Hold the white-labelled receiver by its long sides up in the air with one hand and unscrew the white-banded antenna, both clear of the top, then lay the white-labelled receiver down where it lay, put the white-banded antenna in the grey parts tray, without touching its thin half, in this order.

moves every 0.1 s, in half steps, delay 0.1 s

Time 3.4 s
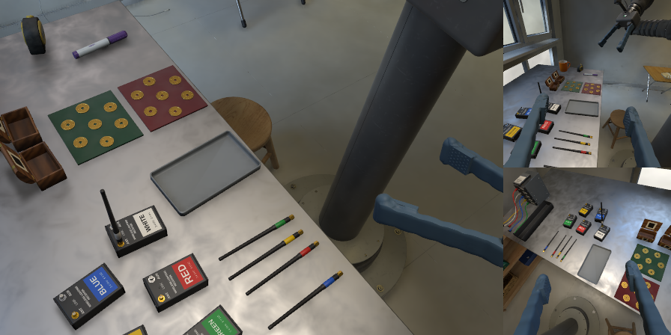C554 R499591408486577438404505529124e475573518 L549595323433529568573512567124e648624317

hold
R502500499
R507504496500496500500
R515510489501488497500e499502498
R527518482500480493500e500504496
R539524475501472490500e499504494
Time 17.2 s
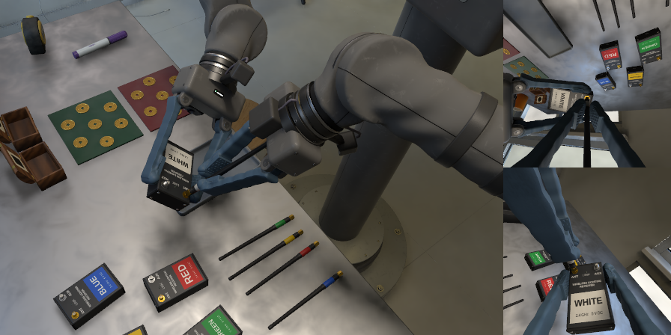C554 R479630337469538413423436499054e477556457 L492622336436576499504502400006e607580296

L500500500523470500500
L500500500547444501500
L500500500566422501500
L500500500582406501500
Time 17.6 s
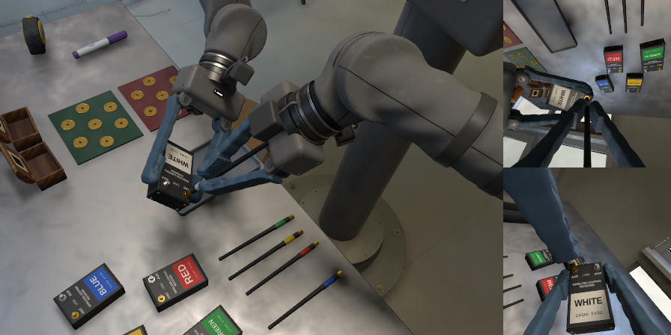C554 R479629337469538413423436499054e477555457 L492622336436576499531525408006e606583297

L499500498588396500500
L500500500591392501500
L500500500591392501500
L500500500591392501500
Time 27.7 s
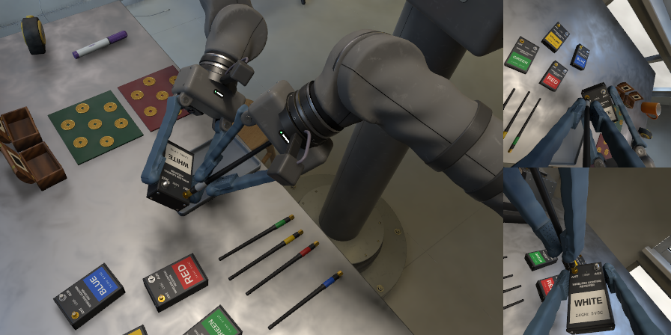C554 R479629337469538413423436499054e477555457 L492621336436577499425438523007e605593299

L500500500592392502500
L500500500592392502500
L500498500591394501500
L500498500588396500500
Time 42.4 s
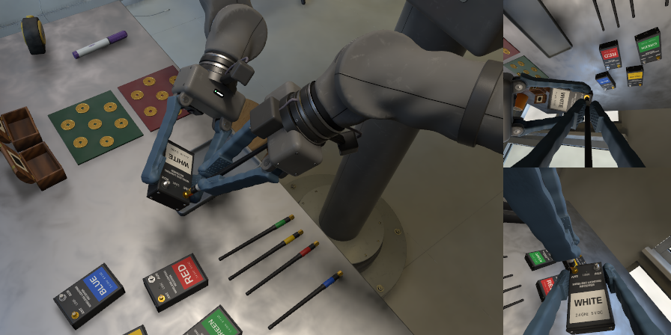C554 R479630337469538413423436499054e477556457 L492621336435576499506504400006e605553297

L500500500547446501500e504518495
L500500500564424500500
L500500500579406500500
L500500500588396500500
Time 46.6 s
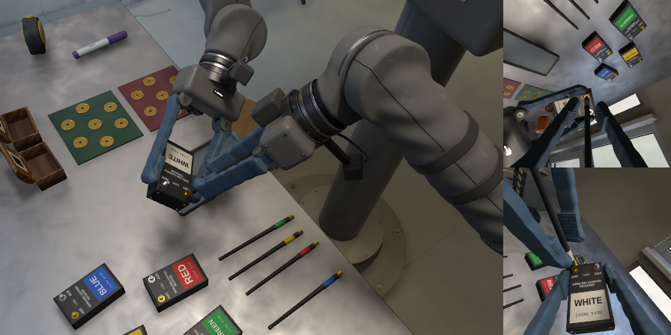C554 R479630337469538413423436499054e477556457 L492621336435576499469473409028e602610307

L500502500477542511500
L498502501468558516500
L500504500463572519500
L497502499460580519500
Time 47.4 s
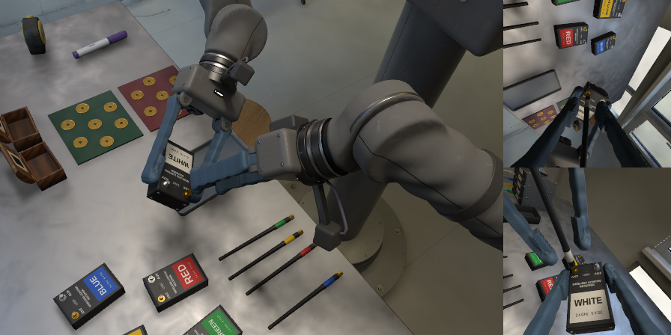C554 R479630337469538413423436499054e477556457 L492621336433570526425438476028e611605303

L500500500464588502500
L498500501464590498500
L498500501462590494500
L498500501462588490500
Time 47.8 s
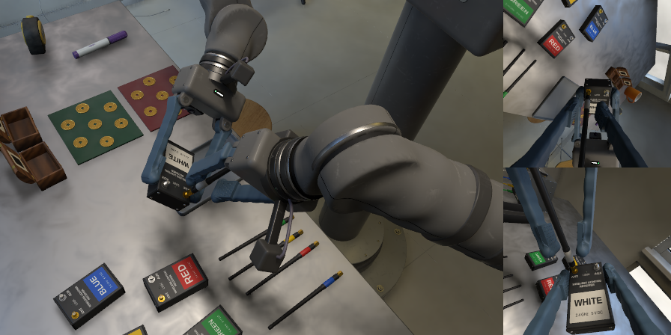C554 R479630337469538413423436499054e477556457 L491622336456579542428441537028e602595301

L500500500460586486500
L500500500458586483500
L500500500455584478500
L498500501452582477500
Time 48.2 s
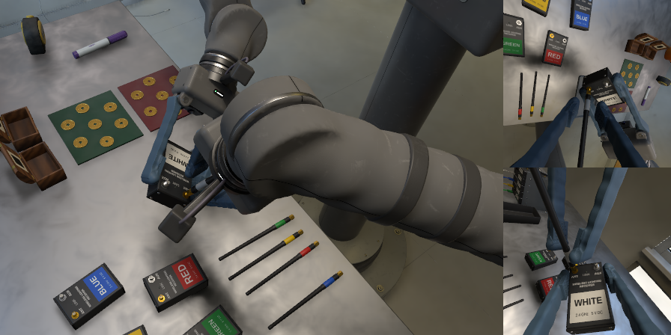C554 R479630337469538413423436499054e477556457 L491622336486592536454462580028e584580304

L498500501450578474500
L499500498447576473500
L499498498444574472500
L499498498442572471500
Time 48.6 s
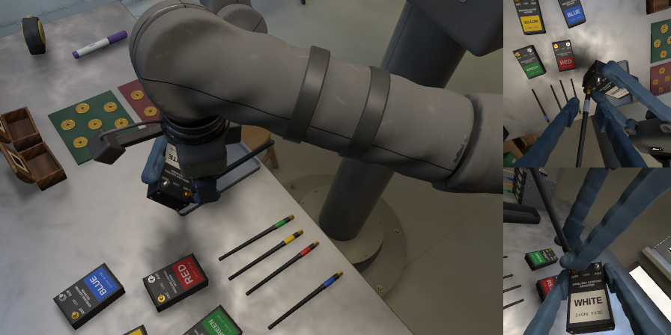C554 R479630337469538413423436499054e477556457 L491622336509599510488491599028e567563314

L500500500440568472500
L498500501441562474500
L500500500451548480500
L500500500464534486500
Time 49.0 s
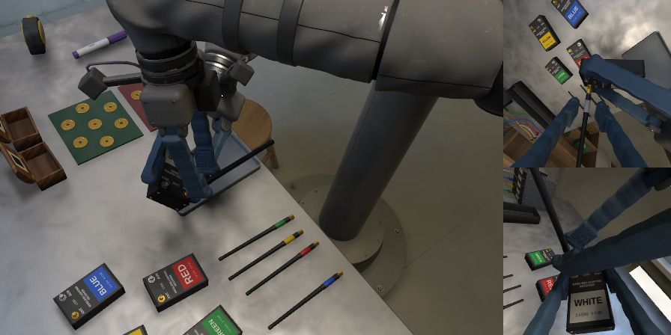C554 R479630337469538413423436499054e477556457 L491622336521593471527523594028e555551327

L499500498482518492500
hold
hold
hold
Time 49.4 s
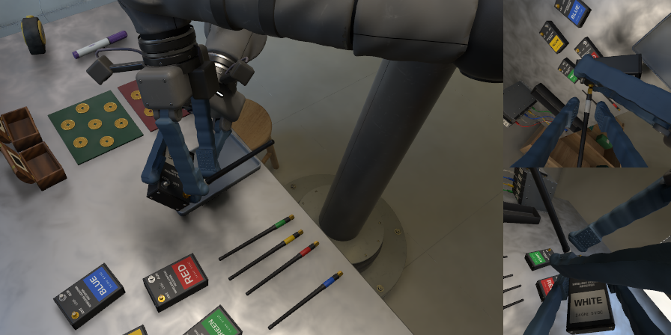C554 R479630337469538413423436499054e477556457 L491622336522590462535530589028e553549331

hold
L501500502500500500473
hold
L500500500
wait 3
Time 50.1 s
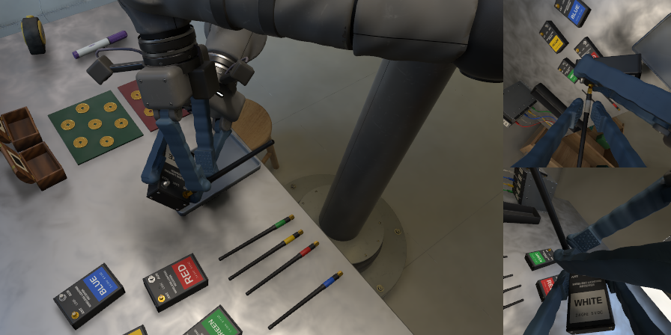C554 R479630337469538413423436499054e477556457 L491622336522590462535530589008e553549331

hold
hold
L500500500503496501500
L500500500509488499500
L500500500519476501500
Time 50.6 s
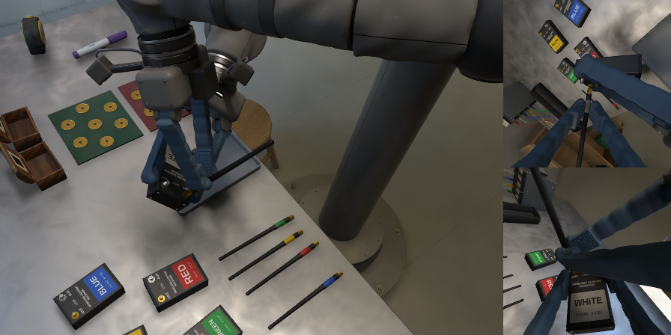C554 R479630337469538413423436499054e477556457 L491622336523590464533528590008e553549331

L500500500532462500500
L500500500542450501500
L500500500548442500500
L500500500549438501500
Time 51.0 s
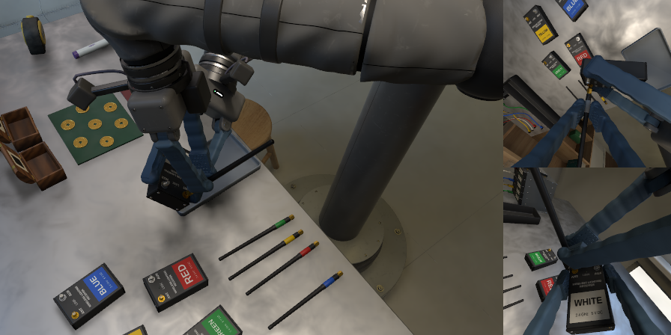C554 R479630337469538413423436499054e477556458 L491622336529595493507506600008e554554328

L500500500549438501500
L500500500549438501500
L500500500551438500500
L500500500551438500500e545568453
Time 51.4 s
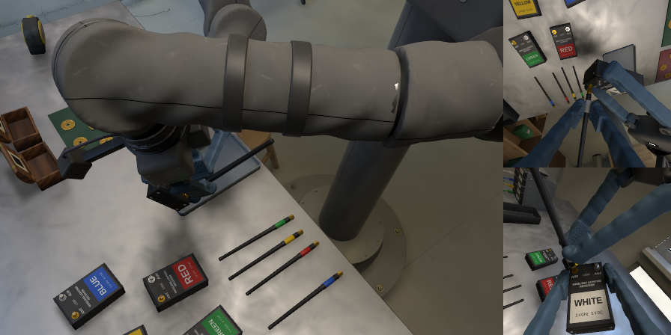C554 R479630337469538413423436499054e477556458 L491622336524591533470475592008e559563321

L500500500553438499500
L501500502553438499500
L501502502553436499500
L501502502551436500500
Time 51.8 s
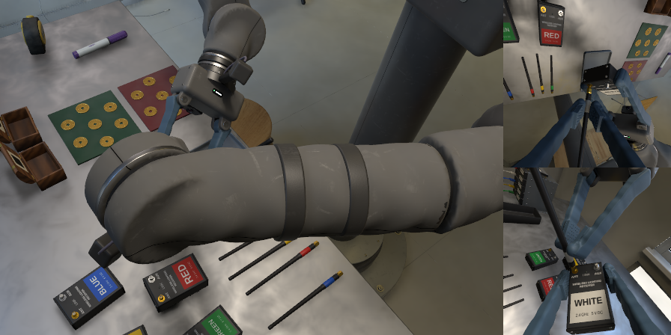C554 R479630337470538413423436499054e477556458 L491622336501573569437447557008e569576313

L501500502551438500500
L500500500553438499500
L500500500553438499500
L501500502553438499500
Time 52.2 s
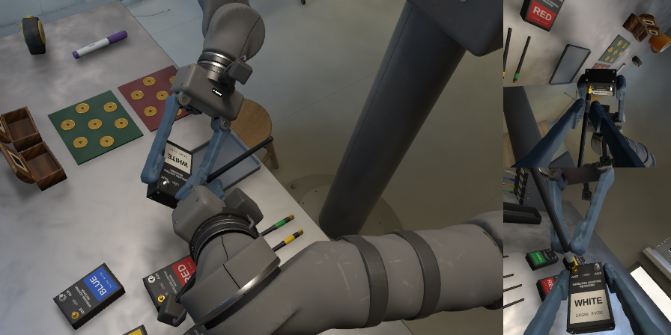C554 R479630337470538413423436498054e477555458 L491622336475551582425436517008e587594306

L501500502553438499500
L501500502553438499500
L501500502554436501500
L503500501554438501500
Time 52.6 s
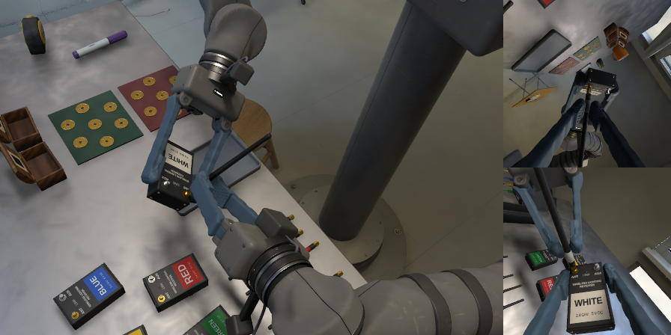C554 R479630337469538413423436499054e477556458 L491622336441522577429440463008e607612307

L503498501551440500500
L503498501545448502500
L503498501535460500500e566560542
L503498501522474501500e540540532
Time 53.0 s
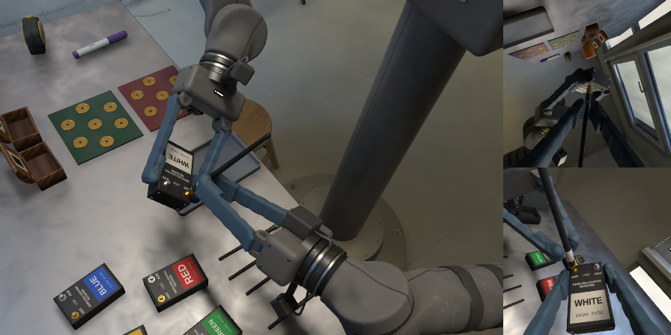C554 R479630337469538413423436499054e477556458 L492621336420505560445454430008e624625314

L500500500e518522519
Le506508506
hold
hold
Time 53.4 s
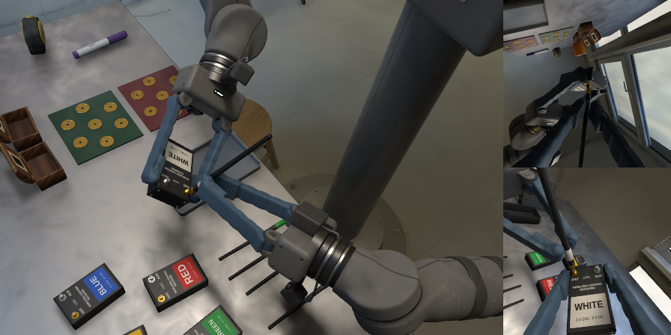C554 R479630337469538413423436499054e477556457 L492621336418503557448455427008e626628316

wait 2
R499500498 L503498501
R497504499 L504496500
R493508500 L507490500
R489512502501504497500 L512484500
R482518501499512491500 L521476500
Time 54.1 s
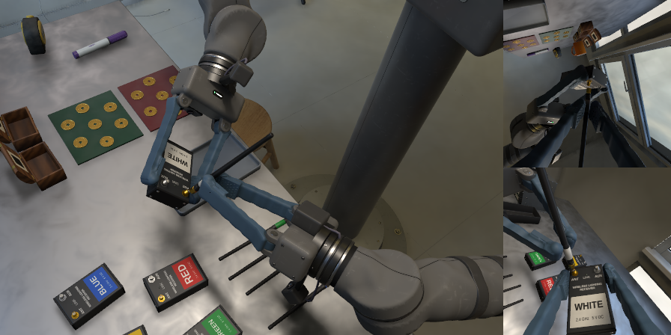C554 R478631337468538413423436500054e477557457 L493620336418503557448455428008e627627316

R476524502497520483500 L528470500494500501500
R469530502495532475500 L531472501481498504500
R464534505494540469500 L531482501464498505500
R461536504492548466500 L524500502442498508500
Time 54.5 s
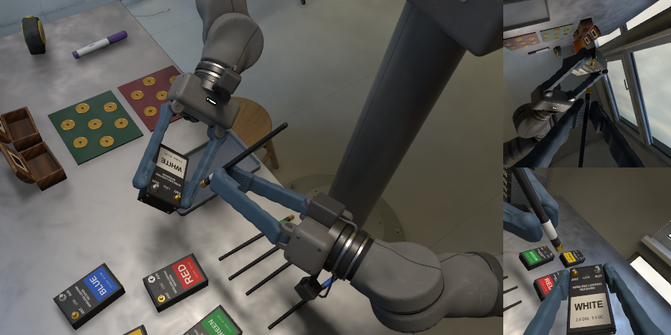C554 R474635337462541417417445511054e477562456 L497616336418506556449450430008e633623313

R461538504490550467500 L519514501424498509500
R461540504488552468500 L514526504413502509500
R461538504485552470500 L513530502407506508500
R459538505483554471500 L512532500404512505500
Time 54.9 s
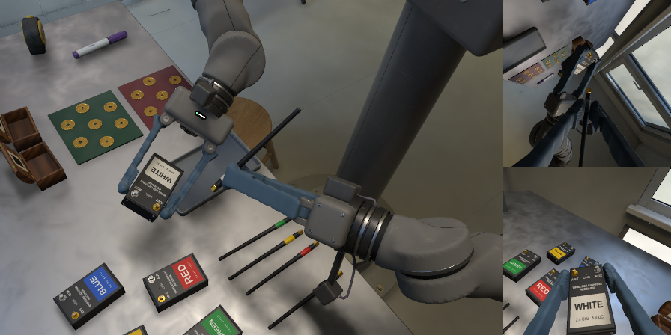C554 R467641337447545428415464539054e479571452 L500618336416526549453422459008e637612306

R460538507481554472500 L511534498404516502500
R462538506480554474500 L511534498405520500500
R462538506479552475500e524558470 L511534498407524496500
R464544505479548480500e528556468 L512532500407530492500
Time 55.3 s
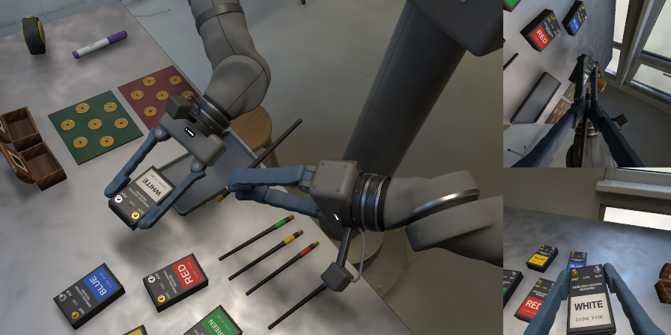C554 R459649338433549444431486571054e482583448 L502625337421552533453414521008e635602301

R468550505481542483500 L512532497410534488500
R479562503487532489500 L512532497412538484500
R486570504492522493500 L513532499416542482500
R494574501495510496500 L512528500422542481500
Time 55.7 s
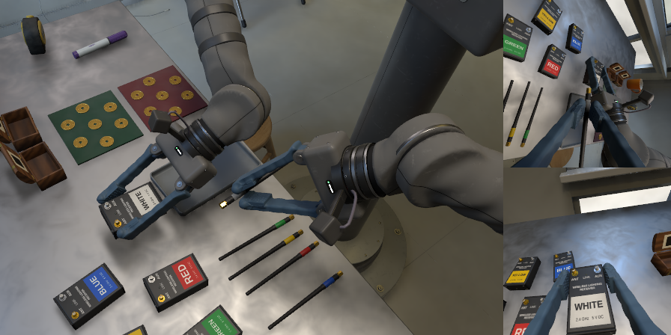C554 R455658339426550454446498584054e487592443 L504630336430569518456438565008e627596298

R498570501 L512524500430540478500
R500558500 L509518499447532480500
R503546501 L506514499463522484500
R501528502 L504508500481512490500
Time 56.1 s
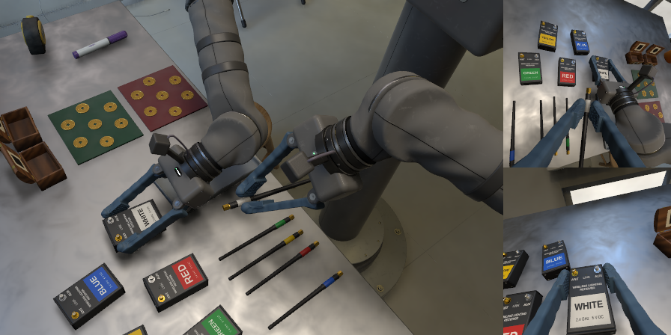C554 R454669339426550456449500586054e491599441 L506634336442581503469475592008e617592297

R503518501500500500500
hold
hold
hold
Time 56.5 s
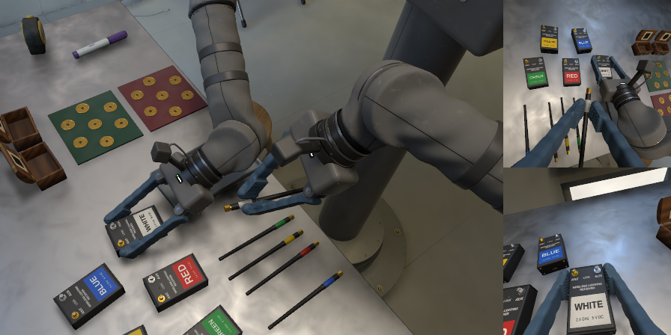C554 R454672339426550456449500586054e492600441 L506635336444583500472481594008e616591297

R500502500500500500522
hold
hold
hold
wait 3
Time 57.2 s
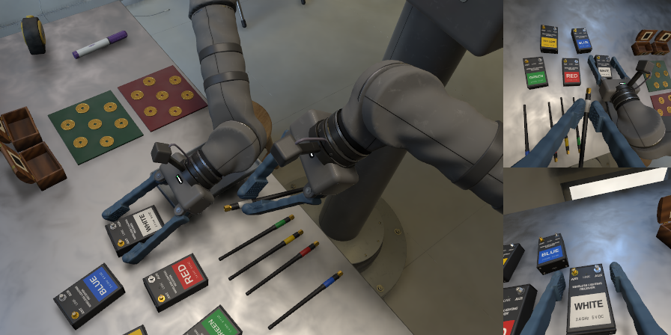C554 R454673339426550456449500586076e492601441 L506635336444583500472481594008e616591297

hold
R503496501
R507488505
R517474509
R524460514e481478516
R531448521e474472522
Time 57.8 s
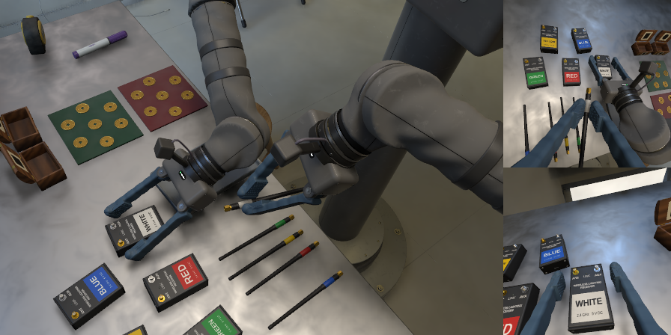C554 R457668341426550455449500586076e490599443 L506635336444583500472481594008e616591297

R532440532500498500500e468468532
R526442549500494500500
R513444566500492500500
R496454588500488500500 L496502505
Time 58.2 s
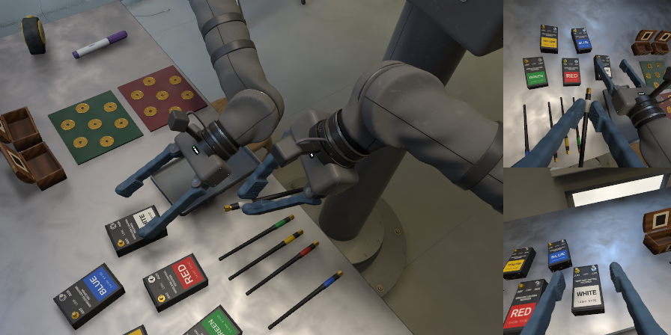C554 R461659348427550453446500584076e483593451 L506635336444583500472481594008e616591297

R481458603500484500500 L489508513497498499500
R473464617500480500500e446444638 L478516529496496498500
R471464621500478500500 L464524546494494494500
R472466618500478500500 L452532560492492491500
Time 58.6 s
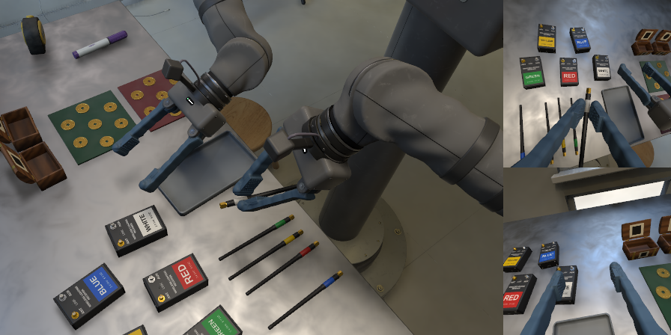C554 R458652367433550445437500578076e474584473 L503637340445584498470483594008e609593298

R472468611500480500500 L444538572490490490500
R478474594502484499500 L440540579490488490500e371500545
R483482570502488499500 L440542584490488490500e368476547
R490488543500492500500 L439542582490488490500e366452552
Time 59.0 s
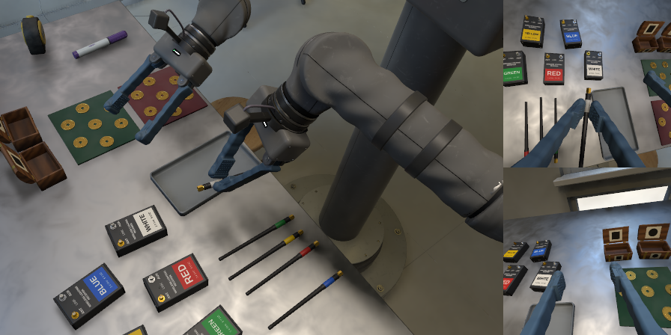C554 R453647385439550439429500570076e471577495 L491645355452587489462491592008e588593305

R494494522 L441542581490490490500e367440561
R500498507500498500500 L444544574491490492500e380440568
L450546566492492493500e397450569
R500500500 L462550550494492494500e422466561
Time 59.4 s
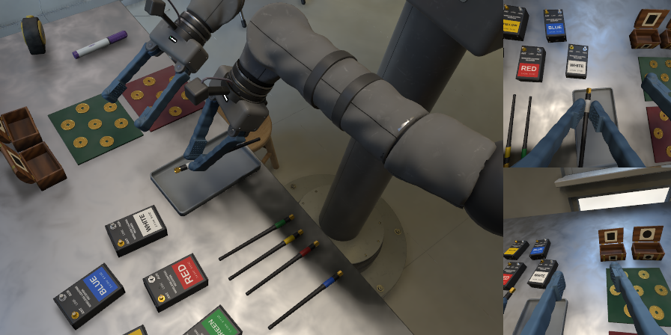C554 R453646387440550438428500570076e471576499 L482653368457588481456499590008e565584317

L475552533e447482547
L486548520499498498500e469492530
L493540508e484496516
L498526504500500500500e492498507
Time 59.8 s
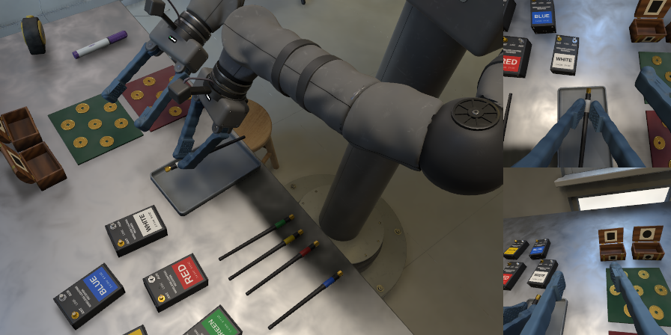C554 R453646387440550438428500570076e471575499 L479661371459589479455500589008e558581323

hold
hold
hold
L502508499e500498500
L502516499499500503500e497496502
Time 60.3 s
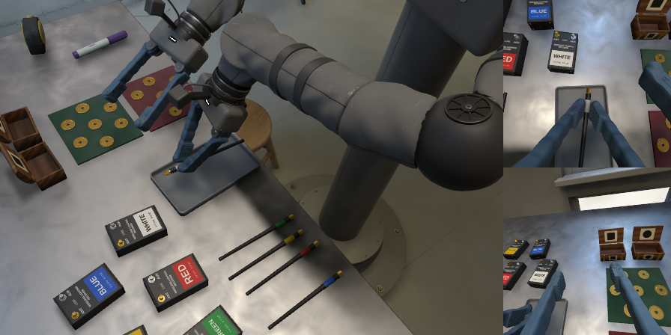C554 R453646387440550438428500570076e471575499 L479663371459589479455500589008e557581324

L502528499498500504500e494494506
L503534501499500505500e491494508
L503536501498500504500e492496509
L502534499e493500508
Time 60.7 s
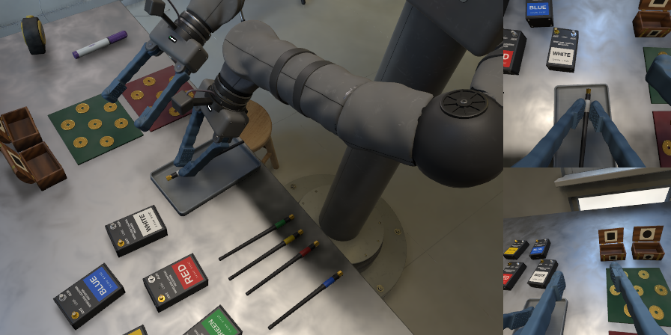C554 R453646387440550438428500570076e471575499 L479668371457587478455500589008e556580325

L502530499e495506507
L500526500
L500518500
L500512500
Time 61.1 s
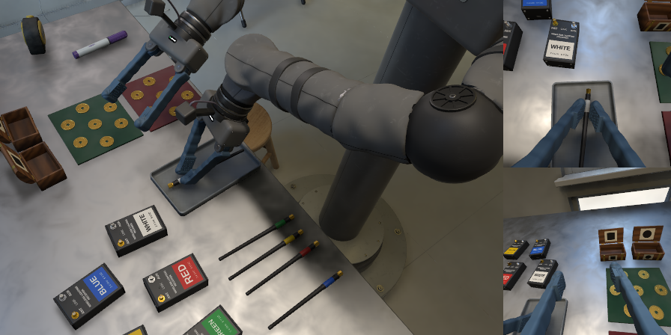C554 R453646387440550438428500570076e471575499 L479673371456587477455500589008e555581326

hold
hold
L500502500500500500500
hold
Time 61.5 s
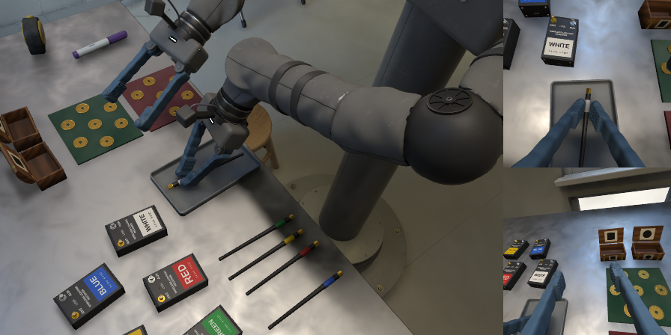C554 R453646387440550438428500570076e471575499 L480673371456587477455500589008e555582326

hold
L500502500500500500513
hold
hold
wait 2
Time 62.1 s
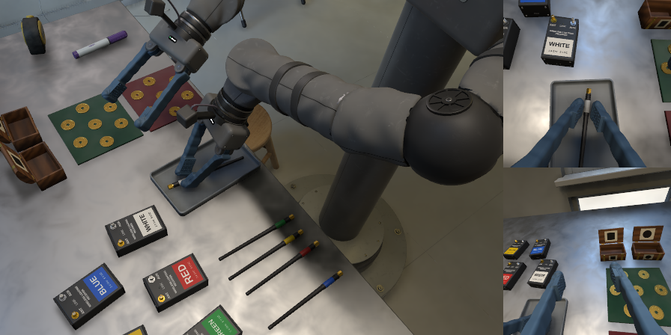C554 R453646387440550438428500570076e471575499 L480674371456587477455500589021e555582326

hold
L500498500
L500492500
L500482500
L500466500
